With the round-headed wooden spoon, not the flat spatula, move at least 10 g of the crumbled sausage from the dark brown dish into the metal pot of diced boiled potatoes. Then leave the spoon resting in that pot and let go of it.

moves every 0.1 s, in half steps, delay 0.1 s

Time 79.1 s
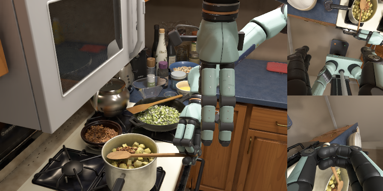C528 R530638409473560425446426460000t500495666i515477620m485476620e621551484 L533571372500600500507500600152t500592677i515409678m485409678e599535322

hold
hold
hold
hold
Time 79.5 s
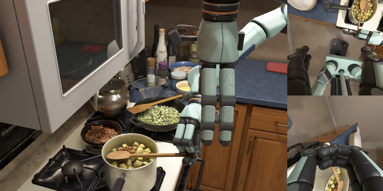C528 R530638409473560425446426460000t500495666i515477620m485476620e621551484 L533571372500600500507500600152t500592677i515409678m485409678e599535322

hold
hold
hold
hold
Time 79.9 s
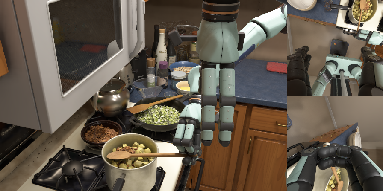C528 R530638409473560425446426460000t500495666i515477620m485476621e621551484 L533571372500600500507500600152t500592677i515409678m485409678e599535322

hold
hold
hold
hold
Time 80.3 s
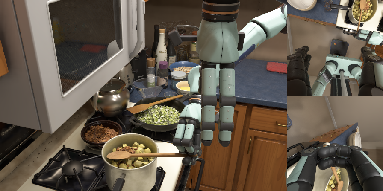C528 R530638409473560425446426460000t500495666i515477620m485476621e621551484 L533571372500600500507500600152t500592677i515409678m485409678e599535322

hold
hold
hold
hold
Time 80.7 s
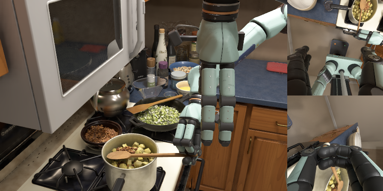C528 R530638409473560425446426460000t500495666i515477620m485476621e621551484 L533571372500600500507500600152t500592677i515409678m485409678e599535322

hold
hold
hold
hold
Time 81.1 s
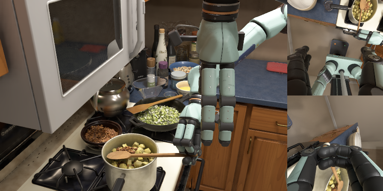C528 R530638409473560425446426460000t500495666i515477620m485476621e621551484 L533571372500600500507500600152t500592677i515409678m485409678e599535322

hold
hold
hold
hold
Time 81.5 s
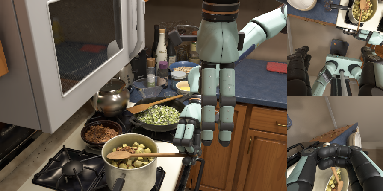C528 R530638409473560425446426460000t500495666i515477620m485476621e621551484 L533571372500600500507500600152t500592677i515409678m485409678e599535322

hold
hold
hold
hold
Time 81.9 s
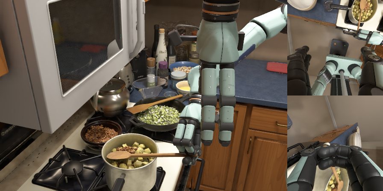C528 R530638409473560425446426460000t500495666i515477620m485476621e621551484 L533571372500600500507500600152t500592677i515409678m485409678e599535322

hold
hold
hold
hold
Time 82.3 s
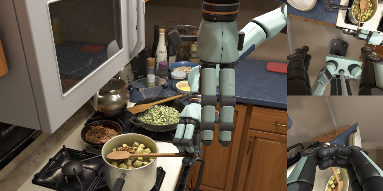C528 R530638409473560425446426460000t500495666i515477620m485476621e621551484 L533571372500600500507500600152t500592677i515409678m485409678e599535322

hold
hold
hold
hold
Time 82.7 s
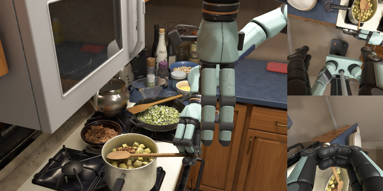C528 R530638409473560425446426460000t500495666i515477620m485476621e621551484 L533571372500600500507500600152t500592677i515409678m485409678e599535322

hold
hold
hold
hold
